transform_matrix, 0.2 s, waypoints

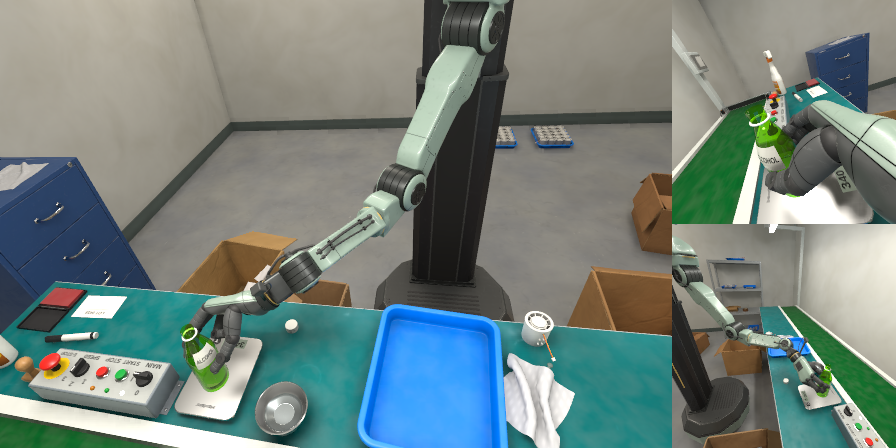R 738 -524 853, 77 -29 -57, -34 -94 2, 50, tips 21 19 149, 31 87 150, 8 88 150, -14 52 68. Camera 1094 -102 1501, -76 -22 -61, -20 97 -11
matrix: 0.545 -0.340 0.766 0.738 -0.182 -0.940 -0.289 -0.524 0.819 0.018 -0.574 0.853; gripper: 0.050; thumb: 0.021 0.019 0.149; index: 0.031 0.087 0.150; middle: 0.008 0.088 0.150; ring: -0.014 0.052 0.068

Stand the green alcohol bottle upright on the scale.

matrix: 0.547 -0.340 0.765 0.738 -0.182 -0.940 -0.288 -0.523 0.817 0.018 -0.576 0.851; index: 0.030 0.087 0.150; middle: 0.008 0.089 0.150
